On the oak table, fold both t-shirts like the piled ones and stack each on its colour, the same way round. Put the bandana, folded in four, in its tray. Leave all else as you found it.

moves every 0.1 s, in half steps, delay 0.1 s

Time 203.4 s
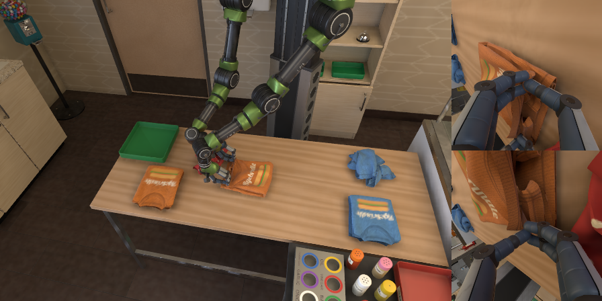C547 R492788505565574485430567525000t500497640i512504644m488506644e489716578 L483788467565574485427567513000t500504640i512495644m488495644e531696504

R500500500500500502500t500515491i500487493m500485493 Lt500485492i500514493m500514493
R500500500500500504500t500512494i500490495m500488495 L502498500500500504500t500487493i500512494m500512494
R500500502501500506500t500507497i500494497m500492497 L502498500501500506500t500492497i500508497m500508497
R500498502501500508500t500496502i500503501m500501500 L502498502503500508500t500502502i500498500m500498500
R498498502503500510500t500489505i500509503m500507502 L500496502503500510500t500510504i500492502m500492502
R496498502503500512500t500486505i500511503m500509502 L498496502503500512500t500513505i500490502m500490502
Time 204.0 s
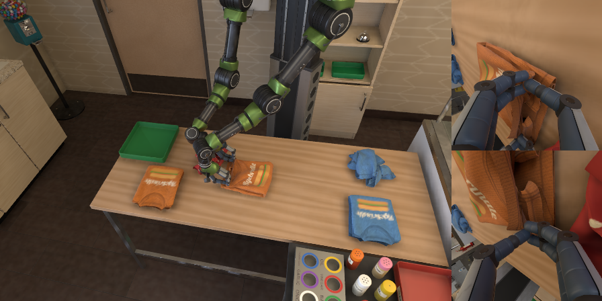C547 R492788505563576485428565525000t500496641i512505644m488507645e490716579 L483788467563576485425565513000t500505641i512494645m488494645e533697504

R496498502503500512500t500488504i500510502m500508502 L498498502503500512500i500491502m500491502
R496498500503500514500t500494501i500505501 L498498502503500514500t500505501i500495501m500495501
R496498502503500514500t500498500i500502500m500502500 L498498502503500514500i500498500
R496498502503500516500 L496496502503500516500
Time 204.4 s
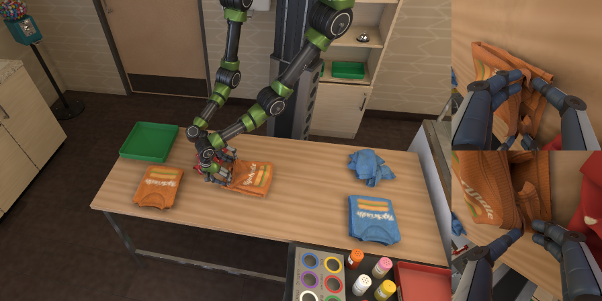C547 R491788505557581487424559527017t500482646i512516647m488516647e492717581 L482788467557581487421559515016t500517646i512484647m488484647e539702506

R494498503504500518500t500501500 L496498502504500518500
R494496503504500520500 L492498503504500520500
R492496503504500524500 L492498505504500522500
R490496505506500526500 L488496503504500526500
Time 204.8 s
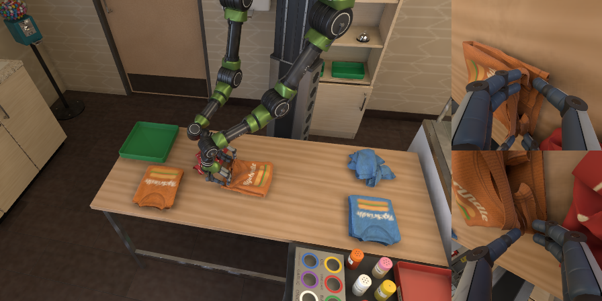C547 R489788506550586489418551528016t500483646i512516647m488516647e494718584 L481788468549586489415551516017t500517645i512484646m488484647e544705507

R488496503506500528500 L488496505506500528500
R488496503506500528500t500499500 L488496503506500528500
R488496503506500526500 L488496503506500528500
R488494503504500526500 L486496505506500526500
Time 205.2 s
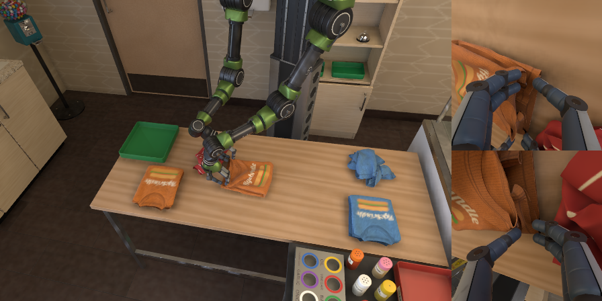C547 R488788506538592491413539529016t500483646i512517647m488516647e496718586 L479788468538592491410539517017t500517645i512484646m488484647e548708508

R488492503504502526500 L484492505506502526500
R488490505506502526500m500501500 L484490505506502524500
R490484505506504524500 L486486503506504524500
R490480505506506522500i500501500 L488482503506506524500
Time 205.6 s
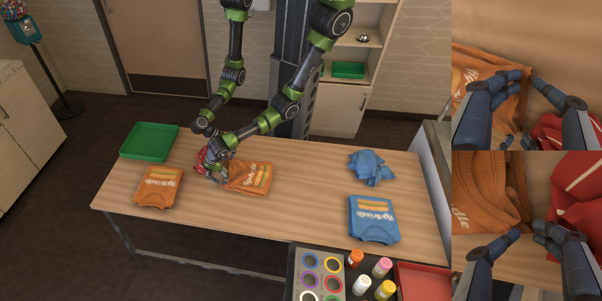C547 R485787507523597495408524531017t500482646i512517647m488516647e499719589 L475787469524597495405524519017t500517645i512484646m488484647e554711509

R494476505506508520500 L492480501506508522500
R498476504506510518500t500499500m500501500 L496478500506510518500t500501500i500499500m500499500
R502476504505512516500 L500478498505512514500
R504476502505516514500i500501500 L500476498505516514500t500501500m500499500
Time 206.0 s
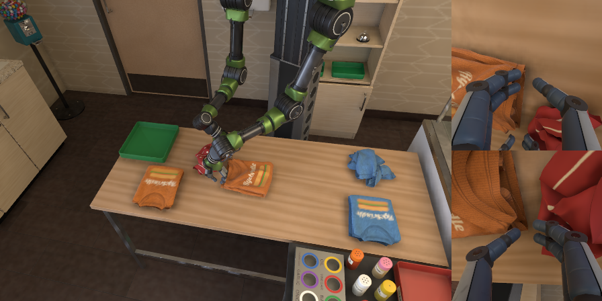C547 R484784507514599497407514535018t500482646i512517647m488517647e500719591 L474784469514599497404514523017t500518645i512483646m488484647e557712510

R506476503505522512500 L502476498505520512500
R506474501505526512500t500499500m500501500 L504476496505526512500t500501500i500499500m500499500
R508474501503532510500 L508476495503530510500
R510474501503536510500t500499500i500501500m500501500 L509474493503534510500t500502500i500498500m500498500
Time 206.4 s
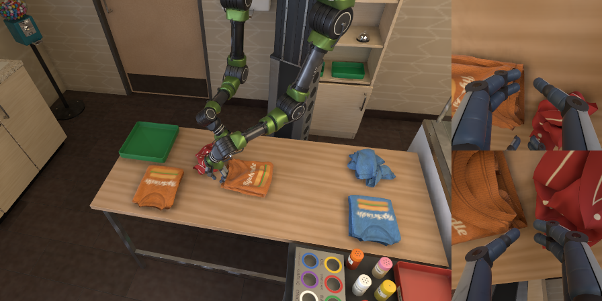C547 R484780508507600499411507545020t500481646i512518647m488518647e502720594 L474781469507600498406507533019t500519645i512483646m488483647e559713509

R514474503503540508500m500501500 L511472493503538508500
R516472501503542508500t500498500i500502500m500502500 L513470491503542508500i500498500m500498500
R518472500501546506500 L515470491503546506500t500501500
R518472498500546504500m500501500 L517472490502546504500
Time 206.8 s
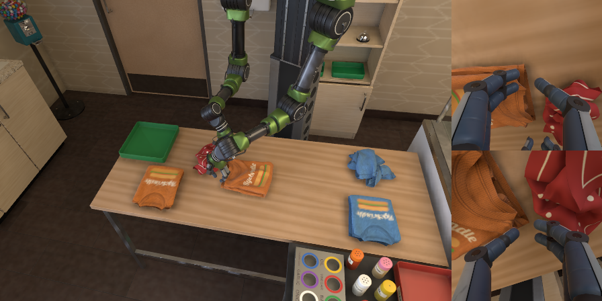C547 R485776508502600500422501562022t500480646i512519647m488519647e505720598 L475777467502600499414502551023t500520645i512481646m488481647e560713508

R514480501500536502500 L513478493502534502500
hold
R504494502
hold
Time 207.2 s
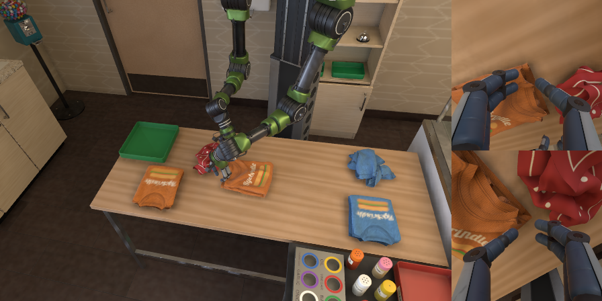C547 R488773507500600500437500577025t500479646i512520647m488520647e506720602 L477773466499600500426500568024t500521645i512480646m488480647e559712506

hold
hold
R510504499498512500500 L510504501502516500500
R516510497496524498500m500501500 L518508500502534500500t500501500i500499500m500499500
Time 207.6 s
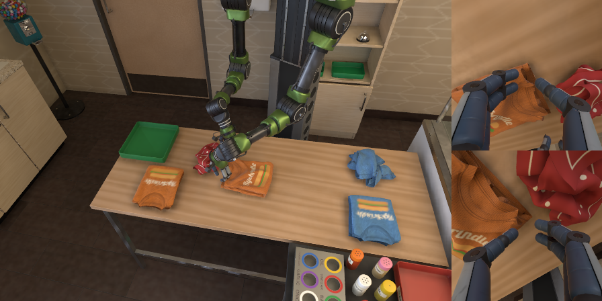C547 R488773507500600500438500578025t500478646i512520647m488520647e506720603 L477773466500600500428500569024t500521645i512480646m488480647e559712506

R520514496496532498500 L524512500504546500500
R522516494494536499500t500499500i500501500 L524514500504550502500
R522516494494534499500 L524514500504548502500
R522516494494534499500 L522514498504546502500
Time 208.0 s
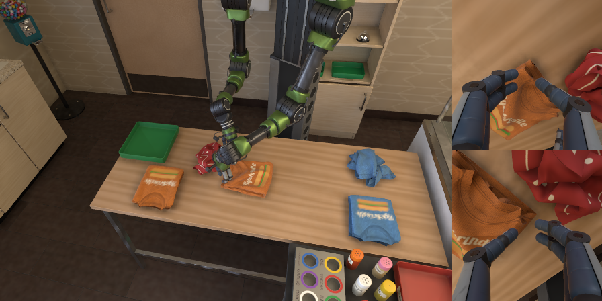C547 R491776506501600498453502588026t500478646i512521647m488521647e507720606 L481776466499600502448498585026t500522646i512479647m488479647e557711503

R520516496496532498500 L522516500504542502500
R518516496496530498500m500501500 L522516500504540502500t500501500i500499500m500499500
R516518497496526498500 L520516500504538502500
R516518497496524498500 L518516500504534502500
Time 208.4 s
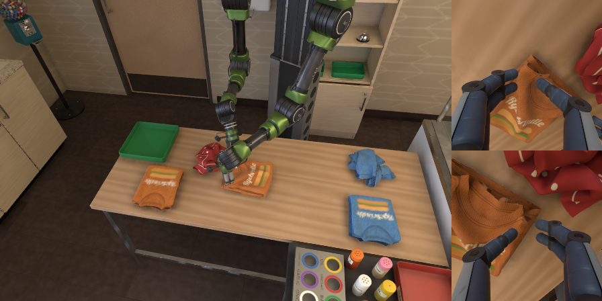C547 R494778505501600495469505595027t500478646i512521647m488522647e507720609 L484778465499600504468496595027t500523646i512478647m488479647e556709501

R514518497496520498500 L516518501504530502500
R512518497496518498500 L512518501502526502500
R510518499498514500500 L510518499502520502500
R508520499498512500500 L508518499502516500500
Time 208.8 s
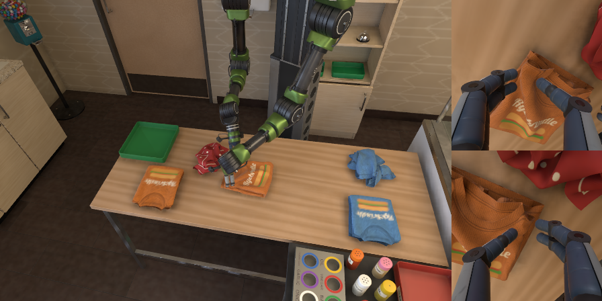C547 R495781505501600494478507597027t500478646i512521647m488522647e507719610 L486781465499600506482494598027t500523646i512478647m488478647e554708499

R506520501 L508518501502510500500
R504520502500506500500 L504518502500506500500
R502520502 L502520502
R502522502 L502520502
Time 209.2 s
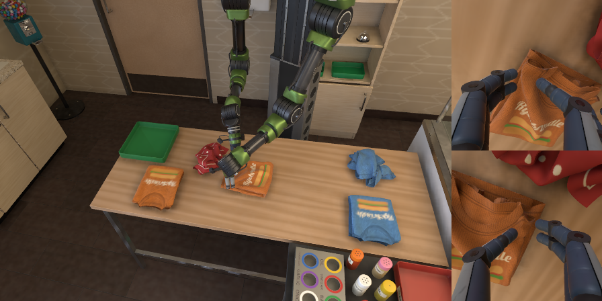C547 R496785505501600494483507598027t500478646i512521647m488522647e507719610 L487785465499600507488493599027t500523646i512478647m488478647e553707498

R502522500 L502522502
R502524500 L502522502
R500522500 L502522500
R500520500 L502522502
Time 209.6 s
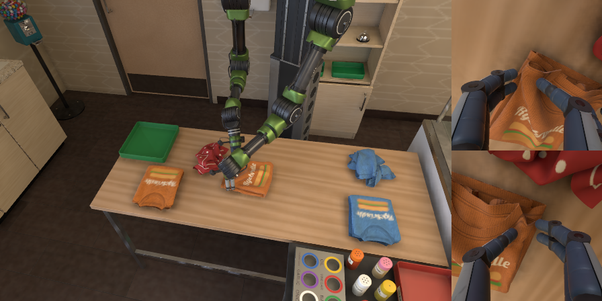C547 R496788504501600494483506598027t500478646i512521647m488522647e507719610 L487788465499600507488493599027t500523646i512478647m488478647e552706497

R500518502 L500518500
R502516502 L500516502
R502514502 L500512502
R502512502 L502510502
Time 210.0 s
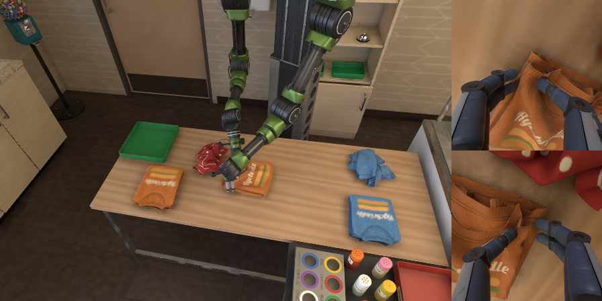C547 R496791504501600493483507598027t500478646i512521647m488522647e507720609 L487791465499600507488493599027t500523646i512478647m488478647e551705496

R500510502t500499499 L502508502
R500510502 L502508502
hold
hold
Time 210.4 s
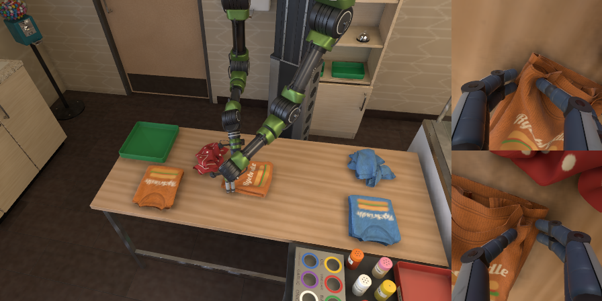C547 R496792504501600493483507598027t500477645i512521647m488522647e507719609 L487792465499600507488493599027t500523645i512478647m488478647e550705495

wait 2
R502504500t500501500i500496499m500497499 L502504504498500500500t500497499i500503499m500503499
R502504498504500500500t500510497i500489496m500490497 L501504506t500490497i500508498m500509497
R504504496t500521492i500481493m500482494 L501504508496500500500t500480492i500516495m500517494
R504506496506500501500t500528486i500477490m500477490 L501504508494500499500t500472486i500522491m500523491
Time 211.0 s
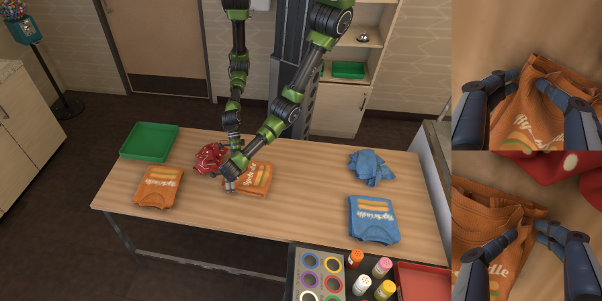C547 R496792504501600493483507598016t500482643i512514645m488516645e507720608 L486792466499600507488493599017t500517644i512483645m488483645e550705496

R504504496t500523488i500481492m500481492 L501502510t500476488i500519492m500520492
R504502496t500517491m500486494 L501500510i500516493m500516493
R504500496t500517492i500485494 L501500510
R503500494i500484493m500486494 L501500510t500482491i500516493m500516493
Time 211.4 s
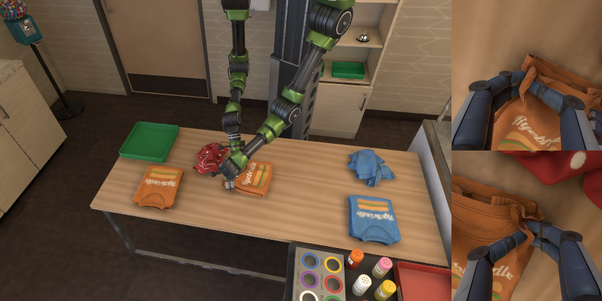C547 R496793503501600496483505598000t500493639i512507642m488507642e506720606 L486793466500600504488496599000t500507639i512491643m488491643e551706497

R501500492t500518491m500485494 L501500510m500517493
R501502492i500483492 L501502510i500517493
R501502492t500518490i500482492m500484493 L501502510t500482490m500518492
R503502494t500519489m500484492 L499502510t500481490i500518492
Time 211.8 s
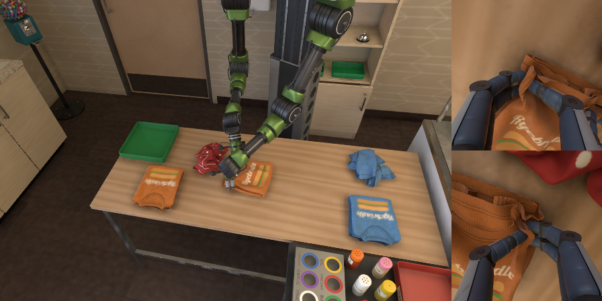C547 R496793502501600496483504598000t500493640i512507643m488507643e506720605 L486793468500600504488496599000t500506640i512491644m488491644e552707498

Ri500482491 Lt500481489
R502502498m500483492 Lm500518491
Ri500482491 Li500518491m500519491
hold
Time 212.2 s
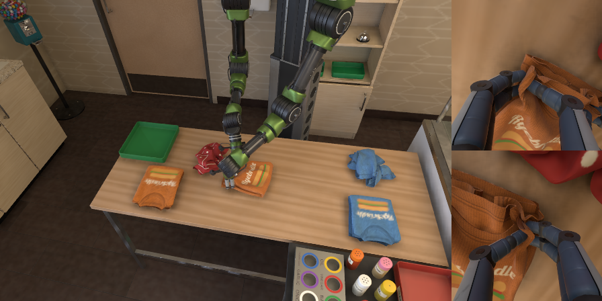C547 R497793501500600496483504598000t500493640i512506644m488506643e506720604 L486793469500600504488496599000t500506640i512491644m488491644e552707499

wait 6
R502492500 L504490500
R504482500 L504480500
R506474501t500520489 L506472499
R506468501i500482491 L506468499
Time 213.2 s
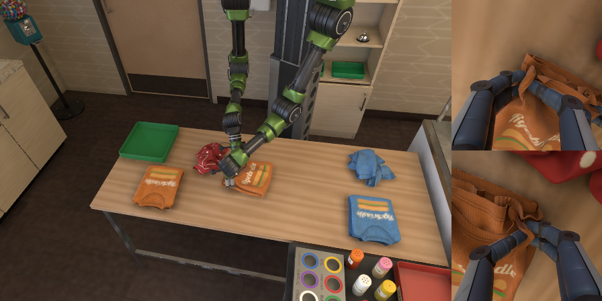C547 R497791501501600496483504598000t500493640i512506644m488506643e506720605 L486791469500600504488496599000t500506640i512491644m488492644e553708500

R506466501 L506466499
R506466501 L506466499
R506466501i500481490m500483491 L504464500
R506466501 L504466500
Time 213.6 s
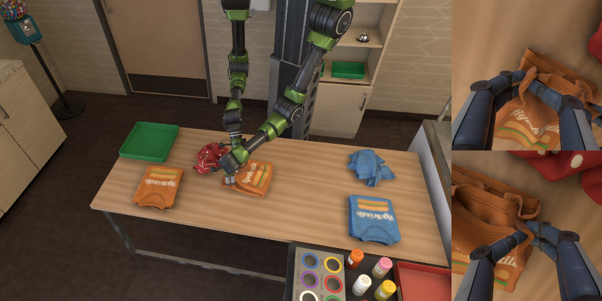C547 R498786501501600496483504598000t500493641i512506644m488506644e506720606 L487786468500600504488496599000t500506640i512491644m488492644e555709501

R504466502 L504466500
R504466502 L506466499
R504466502 L504466500
R506468501 L504468500
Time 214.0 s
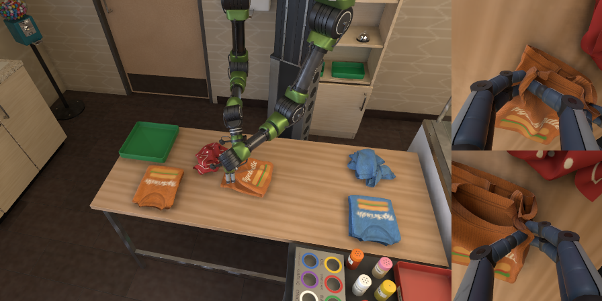C547 R498781501500600496483504598000t500493641i512506644m488506644e506720606 L488781468500600504488496599000t500506640i512491644m488492644e556710502

R504478502 L504476500
R504486500
hold
hold
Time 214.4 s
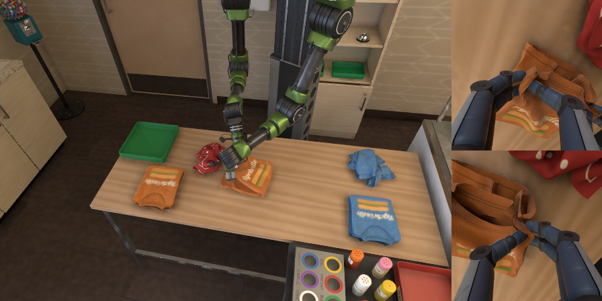C547 R499778501501600496483504598000t500493641i512506644m488506644e506720606 L488778468500600504488496599000t500506640i512491644m488492644e557710502

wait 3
L500498502
L498500502
hold
hold
L500498502
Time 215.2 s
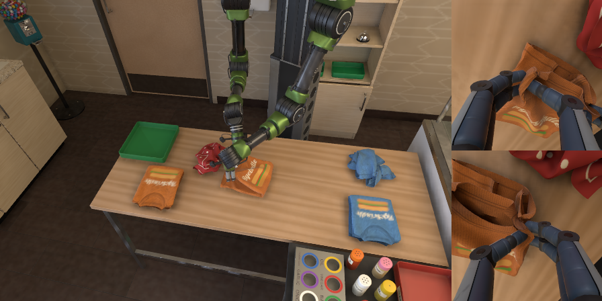C547 R499778501501600496483504598000t500493641i512506644m488506644e506720606 L488778468500600504488496599000t500506640i512491644m488492644e557710502

hold
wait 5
R498514502 L500512504500502500500
R496528502 L499526508
R494540503 L497536510
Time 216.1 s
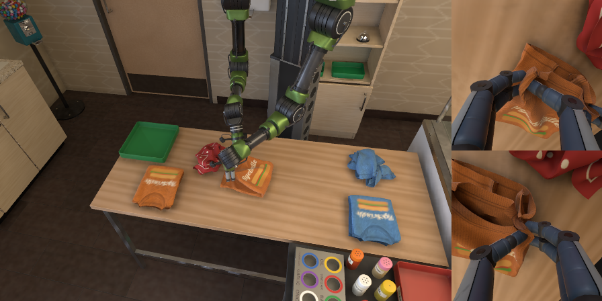C547 R499779501501600496483504598000t500493641i512506644m488506644e506720606 L488779468500600504488496599000t500506640i512491644m488492644e557710502

R494544501 L495540510502502502500
R494544501 L495538508502502502500
R494540501 L497536508
R496536502 L497532508502504500500
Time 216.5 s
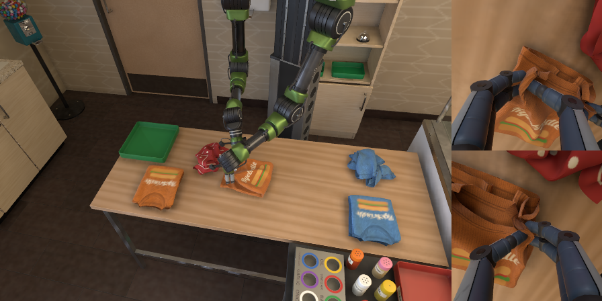C547 R497787501501600496483504598000t500493641i512506644m488506644e506720605 L487786470500600505489495599000t500506640i512491644m488492644e555709501

R496530502 L499526506
R498522502 L498518504502504500500
R498516500 L500512504
L500508502504502502500
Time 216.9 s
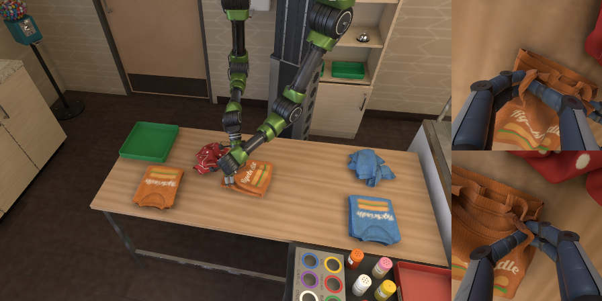C547 R497790501501600496483504598000t500493641i512506644m488506644e506720605 L486789470500600506491494599000t500506640i512491644m488492644e553708500

L500504500504502502500t500482490i500517492m500517492
L500500498506502501500t500485493i500515494m500515494
L502498496506504501500t500486493i500513494m500513494
L501498494508504501500t500492497i500509497m500509497
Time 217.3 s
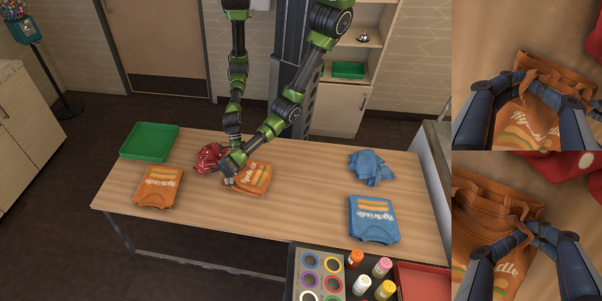C547 R497791501501600496483504598000t500493641i512506644m488506644e506720604 L486790470499600509492491599000t500507641i512491644m488492645e552707499

L503498494508504499500t500503502i500499500m500498500
L501498494508502499500t500513504i500490502m500490502
L502498496508502499500t500512504i500491502
L502500498t500514503i500489501m500489501
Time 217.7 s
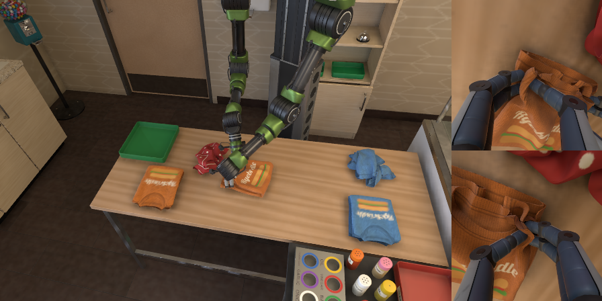C547 R497791501501600496483504598000t500493641i512506644m488506644e506720604 L486790469500599513494487599010t500514644i512486646m488486646e550705496

L502498498504502502500t500507501i500494500m500494500
L500500498t500503500i500497500m500497500
L502502500
L502504502
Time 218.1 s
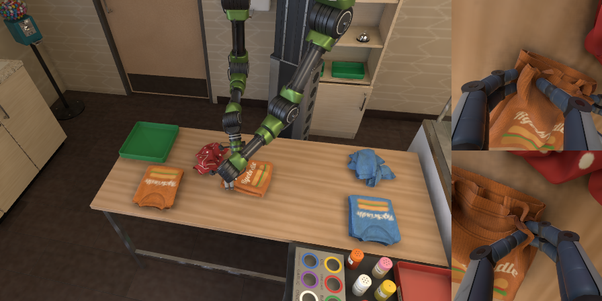C547 R497791501501600496483504598000t500493641i512506644m488506644e506720604 L486790468499599515495484599026t500522645i512479646m488479646e548703494

L502508502
L502510502
L500512502
hold
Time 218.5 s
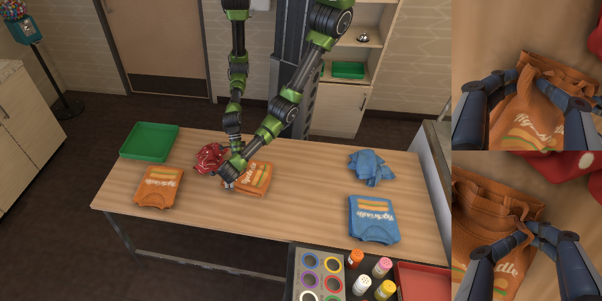C547 R497791501501600496483504598000t500493641i512506644m488506644e506720604 L486792469499599516495484599026t500522645i512479646m488479646e548702493

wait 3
L502502504m500499501
L502504504
hold
hold
Lt500499500
hold
hold
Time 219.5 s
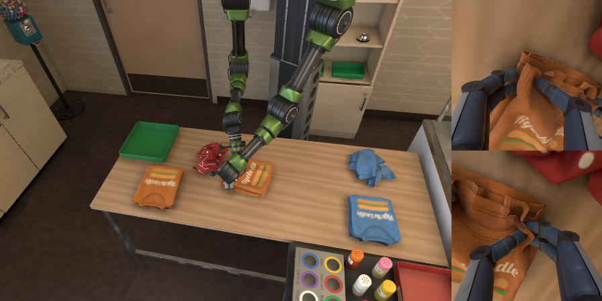C547 R497791501501600496483504598000t500493641i512506644m488506644e506720604 L486792468499599515495485599025t500522645i512479646m488480646e547702493

hold
L503504506
L503504508t500491497i500507498m500506499
L503504510t500480492i500515495m500514495
L503504512t500471485i500523491m500522491
L501502510t500476487i500520492m500520492
L501500510t500483491i500516494m500516494
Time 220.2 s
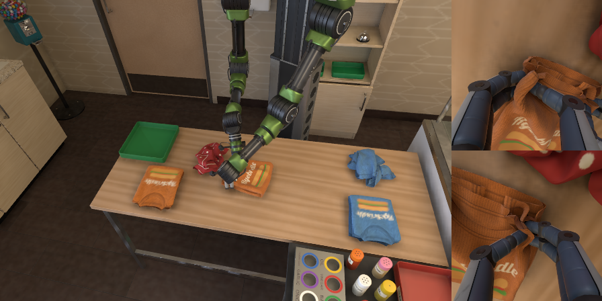C547 R497791501501600496483504598000t500493641i512506644m488506644e506720604 L486793470499599515495485599000t500505639i512491642m488491642e547702493

L501500510
L501502510t500483491i500516493m500516493
L501502510t500482490m500517492
L501502510i500516492
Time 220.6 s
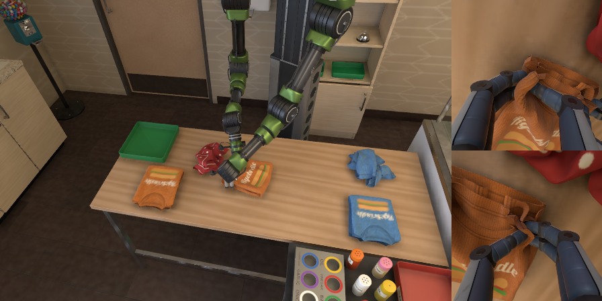C547 R497791501501600496483504598000t500493641i512506644m488506644e506720604 L486793471499599515495485599000t500505640i512492643m488492643e548703494

L501502510
L501502510t500482490
hold
L503502506i500517492
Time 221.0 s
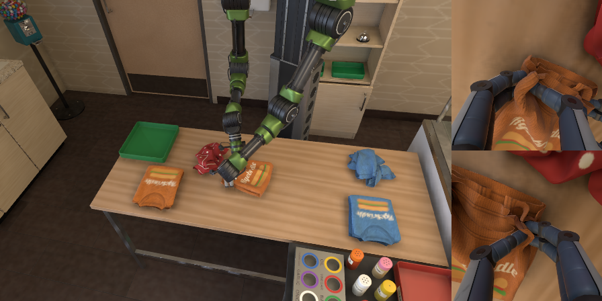C547 R497791501501600496483504598000t500493641i512506644m488506644e506720604 L486793472499599515495485599000t500505640i512492643m488492643e548703495

hold
hold
hold
Lt500481489
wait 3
Lm500518492
R502496502 L502496502
R504488502 L504488502496500500500
R504480502 L504480500494500501500
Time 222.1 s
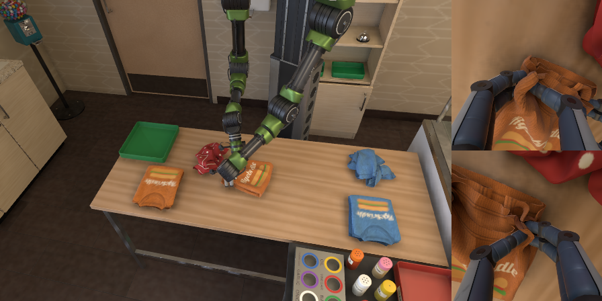C547 R497791501501600496483504598000t500493641i512506644m488506644e506720605 L486793472499599515495485599000t500505640i512492644m488492644e549704496

R506476501 L506472497492500501500i500518492
R506474503 L504468498490500501500
R506474501 L504468498490500501500
R506474501 L504468498490500503500m500518491
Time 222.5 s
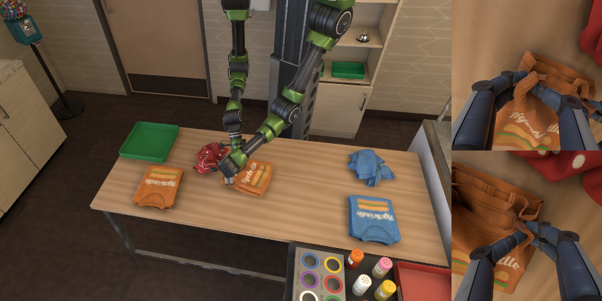C547 R497788501500600496483504598000t500493641i512506644m488506644e506720605 L486789471499599511495489599000t500505640i512492644m488492644e552707498

R504474502 L506468495490500503500
R504474502 L506468495492500501500
R504474502 L506468495490500501500
R506472501 L504468498490500501500t500480488
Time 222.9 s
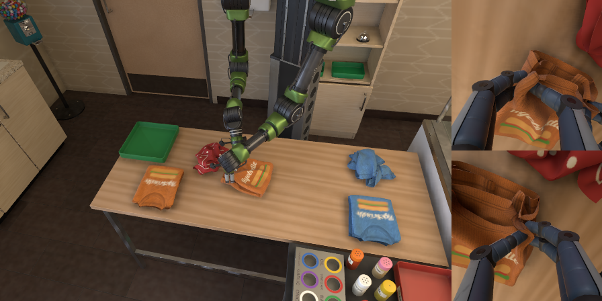C547 R498784501501600496483504598000t500493641i512506644m488506644e506720606 L487784470498600506495494600000t500505640i512493644m488493644e555709501

R506472501 L506468497490500501500
R506476501 L504472498
hold
hold
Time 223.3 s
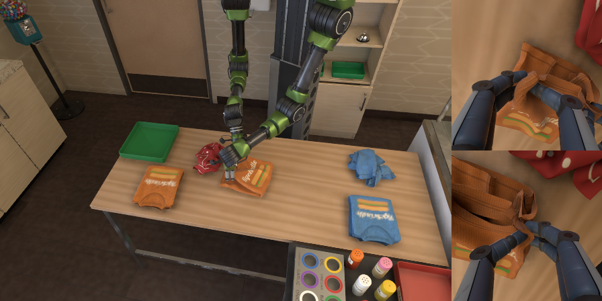C547 R499780501501600496483504598000t500493641i512506644m488506644e506720606 L487780470497600501495499600000t500505640i512493644m488492644e557711504

hold
hold
hold
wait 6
R498512500 L498510502
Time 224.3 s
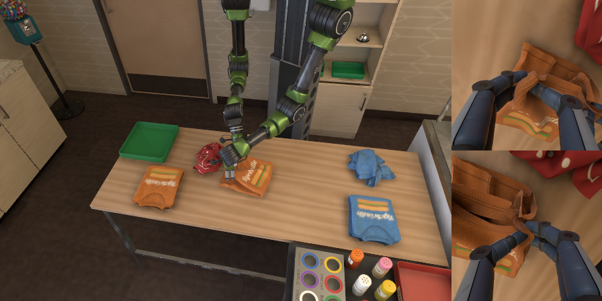C547 R499779501501600496483504598000t500493641i512506644m488506644e506720606 L488779470497600501495499600000t500505640i512493644m488492644e558711504

R496526500 L496520502502500500500
R494536501 L494528503504500498500
R494540503 L494532503
R494538503 L494532503504500498500
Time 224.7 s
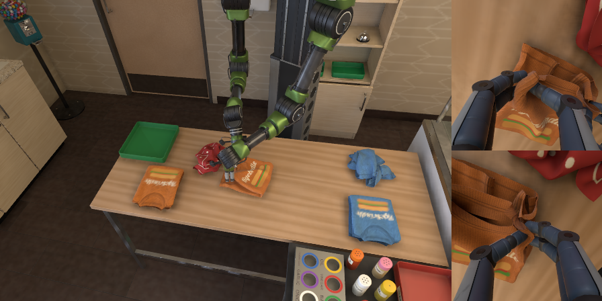C547 R498783501501600496483504598000t500493641i512506644m488506644e506720606 L487782470498600502495498600000t500505640i512493644m488492644e556710503

R494536503 L496528502504500498500
R496532502 L496524502
R498528502 L496520502
R498522502 L498516502502500500500
